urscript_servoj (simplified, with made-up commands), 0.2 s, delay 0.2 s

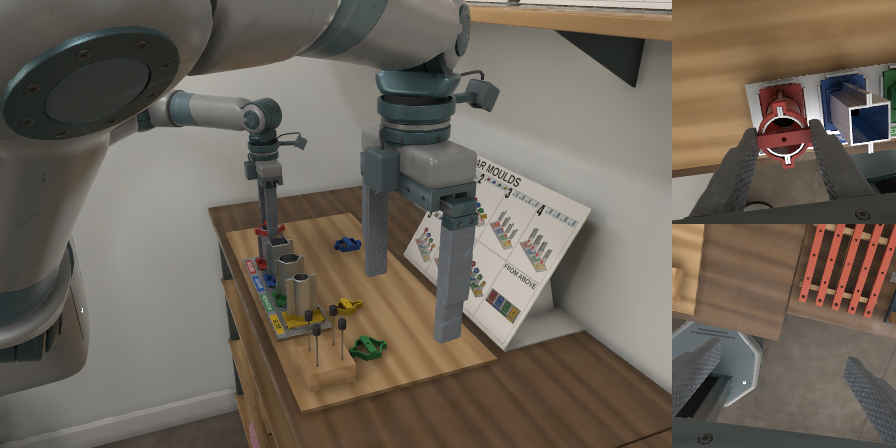R joints -15 132 27 117 -51 79 -142, 454 -361 342, 0 0 -100, 0 -100 0, 128. L joints 92 63 -90 115 91 -90 47, 527 360 117, 0 0 -100, -8 -100 0, 52. Torso joints 673. Base. Camera 187 -776 638, 38 83 -41, 91 -42 -2
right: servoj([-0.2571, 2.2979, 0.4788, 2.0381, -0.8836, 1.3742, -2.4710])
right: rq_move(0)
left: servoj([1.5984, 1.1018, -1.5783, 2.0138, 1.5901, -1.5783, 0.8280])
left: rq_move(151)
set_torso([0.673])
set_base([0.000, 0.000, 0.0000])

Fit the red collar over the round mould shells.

left: servoj([1.5973, 1.1013, -1.5788, 2.0132, 1.5897, -1.5777, 0.8279])
left: rq_move(121)
